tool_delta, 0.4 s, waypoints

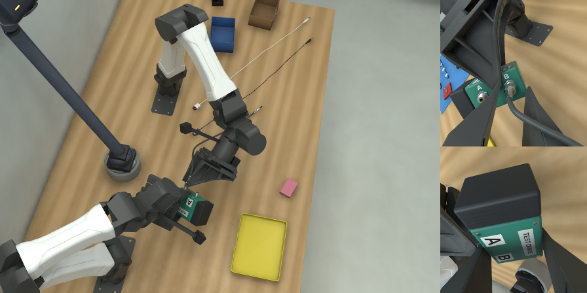R -42 1215 495, 27 78 57, -34 63 -70, 60. L -33 1195 554, -51 49 -71, -29 68 67, 32. Camera 2168, 4 88 48, 100 -4 0

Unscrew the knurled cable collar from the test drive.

R500500500500500500490 L494496496487498555500
